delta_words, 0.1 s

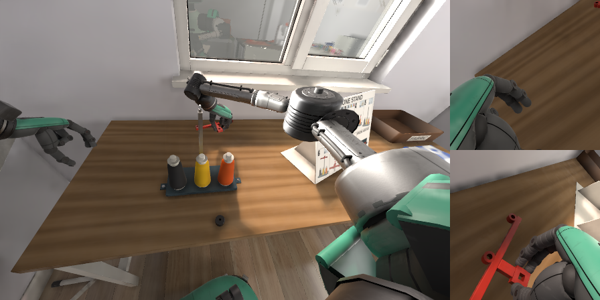R 10 386 535, -1 100 1, 88 0 48, 19, tips 15 31 124, 23 64 125, 6 64 125, -9 41 57, -21 41 52. L -376 332 297, 22 98 -1, -3 0 -100, 58, tips 15 -10 125, 24 -83 126, 6 -83 126, -10 -40 66, -22 -40 59. Base. Head -28 34. Camera 475, 6 69 72, 100 -9 0

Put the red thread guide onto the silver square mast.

R left 11 up 37 near 11 ccw 10 close 15t502518494i499490497m500491497r499501499l500501499 L right 0 open 1t500501500i500500500m500500500r500500500l500500500 B500500500
